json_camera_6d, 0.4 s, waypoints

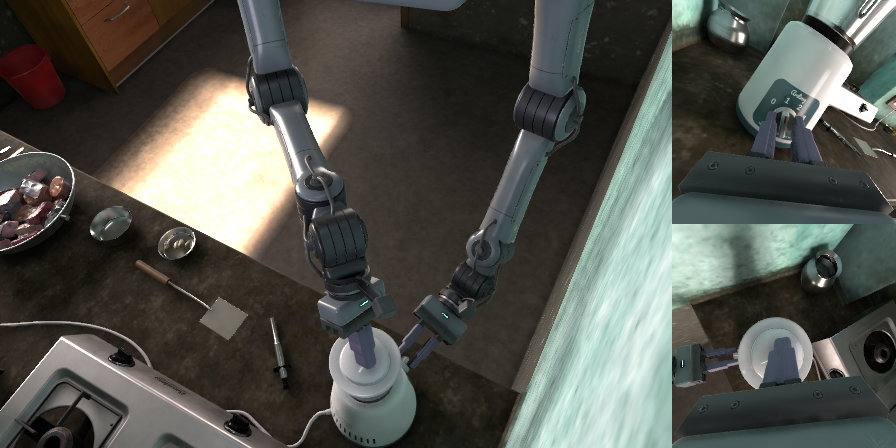R 45 206 791, 20 90 38, -72 40 -56, 0. L 141 262 1007, -68 71 -18, -73 -67 15, 24. Base. Camera 1059, -11 -56 -82
{"right": {"position": [0.045, 0.206, 0.791], "rotation": [0.660, 0.164, -0.733, -0.723, 0.400, -0.562], "gripper": 0.000}, "left": {"position": [0.141, 0.262, 1.007], "rotation": [0.019, -0.234, -0.972, -0.732, -0.666, 0.146], "gripper": 0.024}, "base": [0.000, 0.000, 0.000]}

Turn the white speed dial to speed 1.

{"right": {"position": [0.045, 0.207, 0.795], "rotation": [0.661, 0.171, -0.730, -0.723, 0.405, -0.560], "gripper": 0.000}, "left": {"position": [0.154, 0.247, 1.012], "rotation": [0.019, -0.232, -0.972, -0.732, -0.666, 0.145], "gripper": 0.064}, "base": [0.000, 0.000, 0.000]}
